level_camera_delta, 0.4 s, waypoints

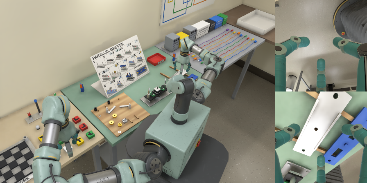R 348 1067 1396, 0 100 0, 75 0 -66, 84, tips 0 -51 147, 43 25 147, -43 25 147. L -262 831 563, 0 100 0, 55 0 84, 50, tips 0 33 147, 29 -16 147, -29 -17 146. Base. Camera 1130, 2 67 74, 100 -3 0

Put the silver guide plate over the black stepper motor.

R500510500500500500506t500498500i503501500m497501500 L500500500500500500501t500500500i500500500m500500500 B500500500
